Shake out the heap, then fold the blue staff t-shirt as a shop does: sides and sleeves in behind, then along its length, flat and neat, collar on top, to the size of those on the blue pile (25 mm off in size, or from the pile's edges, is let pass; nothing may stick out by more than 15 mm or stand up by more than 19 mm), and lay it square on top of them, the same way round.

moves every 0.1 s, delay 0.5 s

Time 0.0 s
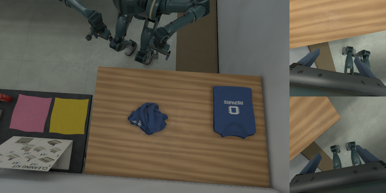C577 R436757402500600501412500547110e384712455 L522751375500600500412499547110e579706422

hold
B501501501
B504505505
B508510510
B511515515
B515519519
B518524523
B521528527
B523531530
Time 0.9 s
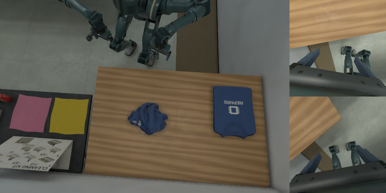C577 R437757400500600500411500546110e384712453 L523751374500600500411500546110e580706422

B525533532
B526535534
B527537537
B528538537
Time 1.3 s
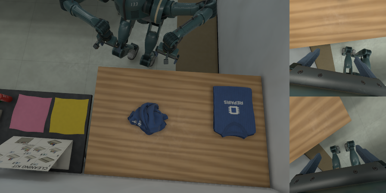C577 R446757390500600501409500542110e391712439 L534751368500600500409500542110e588706418

B528538537
B528537536
B527535535
B525534533
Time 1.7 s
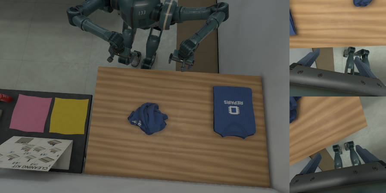C577 R468757368500600501405500531110e405712414 L557751356499600500405499531110e603706413

B523532531
B521528528
B519524524
B516520520
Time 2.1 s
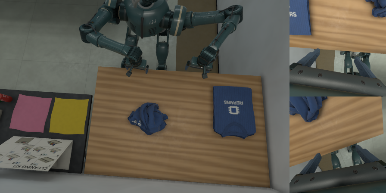C577 R491757349500600501402500521110e424712388 L581751347499600500402499520110e621706409

B512516516
B508511511
B505506506
hold
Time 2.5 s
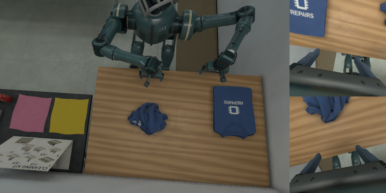C577 R512757336500600501401500511110e442712368 L602751342499600500401499511110e636706408

hold
hold
hold
hold
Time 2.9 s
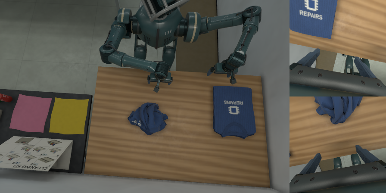C577 R522757330500600501400500507110e453712358 L612751341499600500400499507110e644706407

R490500496500500500460
R479501491500500500460
R467503485500500500460
R460505481500500500464
R459507480
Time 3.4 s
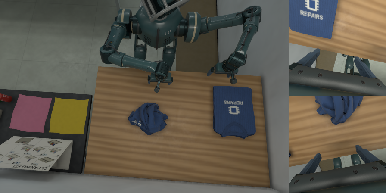C577 R522757330500600501400500507110e453712357 L612751341499600500400499507110e645706407

R462509480
R464511480
R467513480
R470514480e486507504
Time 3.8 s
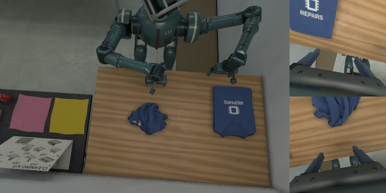C577 R514757327500600501400500507087e447714358 L612751341499600500400499507110e645706407

R473515480
R476516481
R479519481499500500500
R481524481
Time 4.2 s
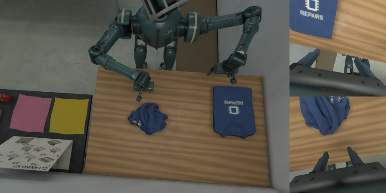C577 R497761318500600501400500507060e436718359 L612751341499600500400499507110e645706407

R483529482
R485535482
R488536482
R491531486
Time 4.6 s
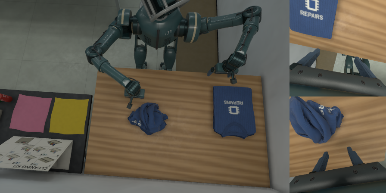C577 R485768310500600501400500507060e431722360 L612751341499600500400499507110e645706407

R494524490
R498512495
R500504498
hold
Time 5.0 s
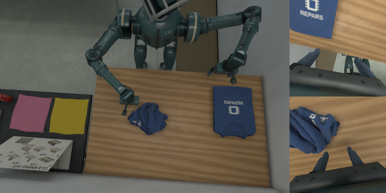C577 R477780302500600500400500507060e429729359 L612751341499600500400499507110e645706407

hold
R500505498500500500486
R500511495
R501518493
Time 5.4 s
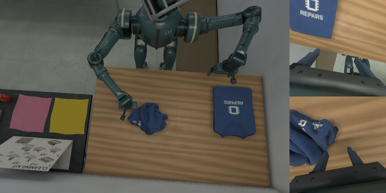C577 R474791297500600500400500507060e430735357 L612751341499600500400499507110e645706407

R502522492
R503524493
R504525494500501501500
R506525496
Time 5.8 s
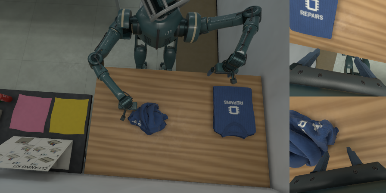C577 R474792296500600500400500507052e430735357 L612751341499600500400499507110e645706407

R507524497500500500500
R506520498
R505515499
R503509500
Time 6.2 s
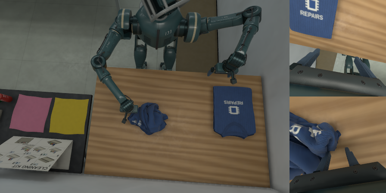C577 R475802293500600500400500507046e433740355 L612751341499600500400499507110e645706407

hold
hold
hold
hold
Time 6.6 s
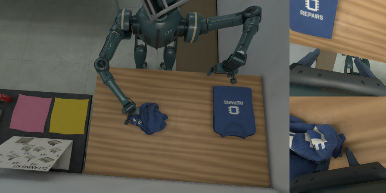C577 R478811292500600500400500507045e436745353 L612751341499600500400499507110e645706407

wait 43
R501507501501500501460
R501507501501500501460
R500508501501500501460
hold
hold
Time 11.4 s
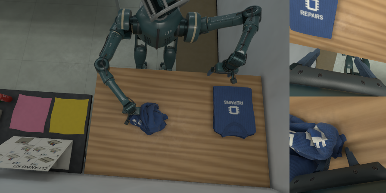C577 R478811292501600499400501508045e437745353 L612751341499600500400499507110e645706407

hold
hold
hold
hold
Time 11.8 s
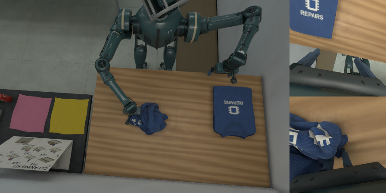C577 R480811292501600499400501507019e437745353 L612751341499600500400499507110e645706407

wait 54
R497505501
R498497501500500501500
R499487501
R501472501498500500500e496483502
R502460501497500500500e495476504
R502456501496500500500
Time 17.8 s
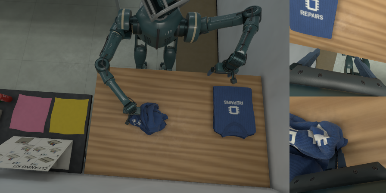C577 R479811292500600499400501507004e437745353 L612751341499600500400499507110e645706407

R503457501496500500500
R503457501495500500500
R504458501493499500500
R504457501490499500500
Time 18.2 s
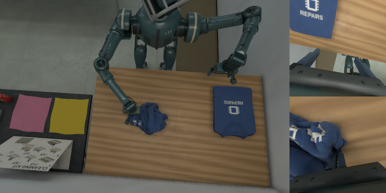C577 R479805292500600498400500507004e436742354 L612751340499600500400499507110e645706407

R505457501487498501500
R506457501485498501500
R507457501485498500500
R507457501486498500500
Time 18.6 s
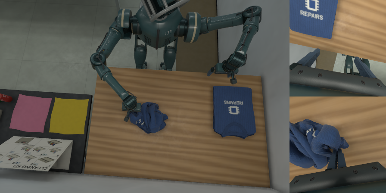C577 R480788292500600492400500507004e434732356 L612751341499600500400499507110e645706407

R508457502486498500500
R508457503485498500500e496480512
R507457503485498500500e496481512
R507456502485498500500e498482511
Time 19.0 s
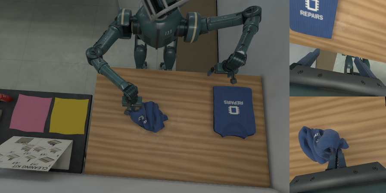C577 R483767293499596473400500505004e430723360 L612751341499600500400499507110e645706407

R507456502485498500500
R506455502485498500500
R506455502485498499500
R506455502485498499500
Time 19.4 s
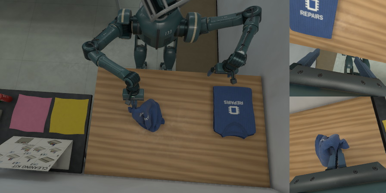C577 R485751293500589455400500502004e428715365 L612751341499600500400499507110e645706407

R505455502485498499500
R505455502485498499500
R505455502485498499500
R505455502485498499500
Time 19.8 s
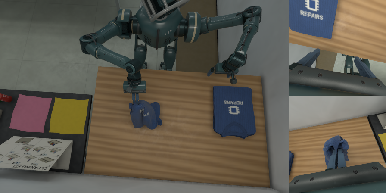C577 R489729294501575434400500499004e428708370 L612751341499600500400499507110e645706407

R505454502485497499500
R505454503485497499500
R504456503485498498500
R504463502488499499500
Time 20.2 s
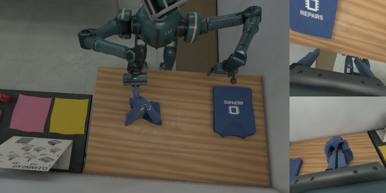C577 R491712295504561421400501496004e427703374 L612751341499600500400499507110e645706407

R503474501491499499500e502493506
R501487501
R500496501498499500500
hold
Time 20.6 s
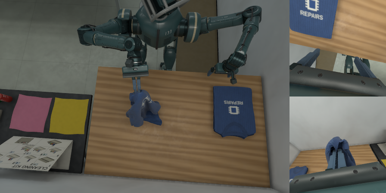C577 R493692296507542409400500492004e428699377 L612751341499600500400499507110e645706407

hold
R500500500
hold
hold
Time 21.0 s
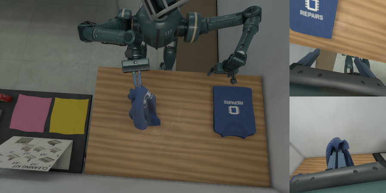C577 R495678296510526404400501490004e429696379 L612751341499600500400499507110e645706407

R500497500 L500497500
R500492500e500493500 L500493500e500493500
R500487500e500486500 L500488500e501487500
R500483500e499482500 L500484500e501482500
